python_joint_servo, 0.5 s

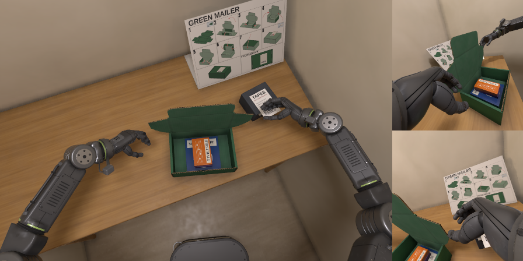R joints 65 49 -69 64 136 -40 1, 659 -220 1003, -3 88 -48, 100 3 0, 24, tips 13 21 105, 18 58 105, 3 57 106, -11 58 102, -23 60 92. L joints 82 58 -91 86 132 -42 -23, 573 198 999, -15 -50 -85, -81 55 -19, 29, tips 13 -17 105, 18 -58 105, 3 -58 105, -10 -58 102, -23 -60 92. Torso joints 738. Base. Camera 336 45 1788, 34 -3 -94, -9 -100 0
right.servo_j([1.140, 0.851, -1.210, 1.123, 2.374, -0.702, 0.014])
right.gripper.move(0.024)
right.move_thumb(0.013, 0.021, 0.105)
right.move_index(0.018, 0.058, 0.105)
right.move_middle(0.003, 0.057, 0.106)
right.move_ring(-0.011, 0.058, 0.102)
right.move_little(-0.023, 0.060, 0.092)
left.servo_j([1.430, 1.016, -1.589, 1.493, 2.298, -0.729, -0.399])
left.gripper.move(0.029)
left.move_thumb(0.013, -0.017, 0.105)
left.move_index(0.018, -0.058, 0.105)
left.move_middle(0.003, -0.058, 0.105)
left.move_ring(-0.010, -0.058, 0.102)
left.move_little(-0.023, -0.060, 0.092)
torso.move(0.738)
base.move(0.000, 0.000, 0.000)

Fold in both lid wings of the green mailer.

right.servo_j([1.142, 0.851, -1.211, 1.122, 2.373, -0.702, 0.015])
right.move_middle(0.003, 0.058, 0.106)
left.servo_j([1.263, 0.874, -1.425, 1.114, 2.567, -0.681, -0.107])
left.gripper.move(0.023)
left.move_thumb(0.013, -0.021, 0.105)
left.move_ring(-0.011, -0.058, 0.102)
